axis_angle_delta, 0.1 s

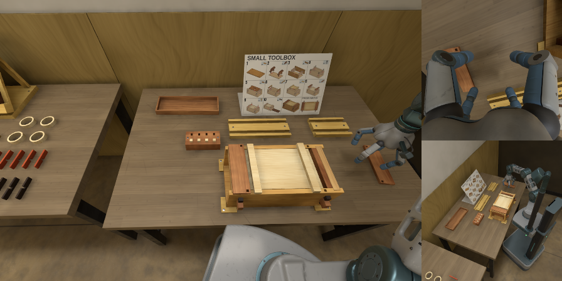R 596 -237 926, -1 1 -100, 64 76 0, 104, tips 0 -61 158, 62 0 157, 0 61 157, -61 0 157. Base. Head 22 54. Camera 8 190 1543, 54 22 -81, 37 -93 0

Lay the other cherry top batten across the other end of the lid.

position: 2.4 -4.0 -2.2; rotation: -0.10 -0.13 0.99 3.8; gripper: 10.4; thumb: 0.0 0.0 0.0; index: 0.0 0.0 0.0; middle: 0.0 0.1 0.0; ring: 0.0 0.0 0.0
base: 0.0 0.0 0.0
